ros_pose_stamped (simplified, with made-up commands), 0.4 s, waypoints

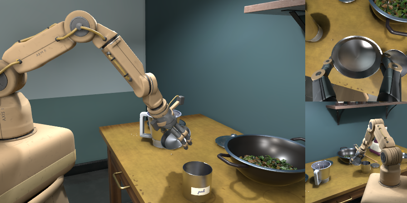R 349 -360 916, 50 -25 -83, -50 -86 -4, 88, tips 0 -53 122, 10 50 123, -10 49 123. Camera -363 -572 1220, 90 37 -24, 38 -93 0
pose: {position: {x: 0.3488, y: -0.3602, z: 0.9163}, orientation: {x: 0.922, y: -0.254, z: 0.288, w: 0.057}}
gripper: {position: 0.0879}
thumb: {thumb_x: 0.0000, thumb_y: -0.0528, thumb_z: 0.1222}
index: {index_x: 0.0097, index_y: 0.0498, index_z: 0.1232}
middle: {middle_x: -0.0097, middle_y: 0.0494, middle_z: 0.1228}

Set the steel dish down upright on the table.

pose: {position: {x: 0.3690, y: -0.3205, z: 0.8968}, orientation: {x: 0.959, y: -0.268, z: 0.086, w: -0.002}}
gripper: {position: 0.0728}
thumb: {thumb_x: 0.0000, thumb_y: -0.0413, thumb_z: 0.1236}
index: {index_x: 0.0097, index_y: 0.0423, index_z: 0.1245}
middle: {middle_x: -0.0097, middle_y: 0.0409, middle_z: 0.1239}
